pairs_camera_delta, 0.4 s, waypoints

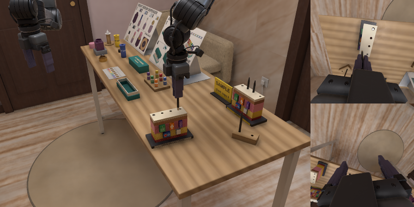R -420 -137 994, 5 86 51, -84 -24 48, 94. L 79 -36 955, 5 86 51, -31 -47 83, 7. Base. Camera 1481, -5 -86 -51

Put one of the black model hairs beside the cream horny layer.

R: position x=+0 y=+0 z=+0 rotation rx=-0.1 ry=+0.0 rz=+0.0 | L: position x=-57 y=+6 z=+12 rotation rx=+0.4 ry=-1.0 rz=-0.4 grip=-7 | base forward=+0 left=+0 turn_left=+0.0
